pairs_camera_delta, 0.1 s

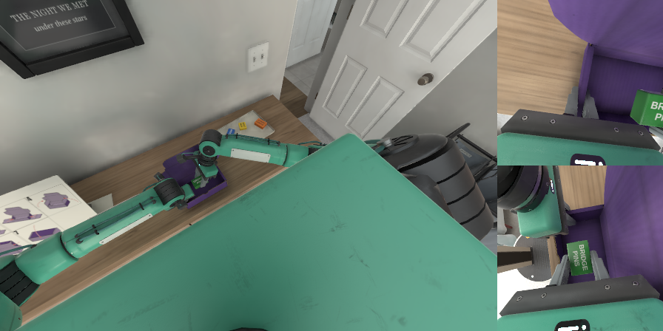R -199 59 747, -35 65 68, -56 -73 40, 38. L -275 147 766, -13 30 95, 83 -49 26, 9. Base. Camera 767, 0 -49 -87

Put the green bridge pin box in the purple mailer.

R: position x=-22 y=+24 z=+22 rotation rx=+0.0 ry=-0.1 rz=+0.1 grip=-3 | L: position x=-1 y=+4 z=+4 rotation rx=-1.4 ry=+0.7 rz=-0.4 grip=-9 | base forward=+0 left=+0 turn_left=+0.0
